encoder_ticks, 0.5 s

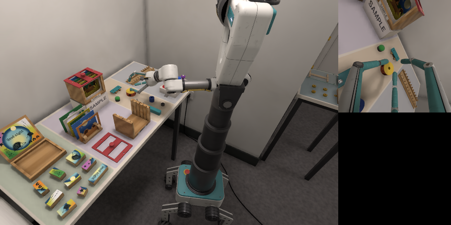R joints -23 7 -15 116 -42 -50 111, 476 -281 903, 78 -31 -55, -4 -89 45, 42, tips 0 -28 199, 24 14 200, -23 14 200. Torso joints 514. Base. Camera 180 680 1595, 5 -74 -68, -99 -11 4
1782,2132,1878,3372,1573,1475,3313,42,0,-28,199,24,14,200,-23,14,200,514,0,0,2048

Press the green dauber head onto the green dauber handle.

1945,2182,1833,3258,1802,1423,3202,42,0,-28,199,24,14,200,-23,14,200,514,0,0,2048
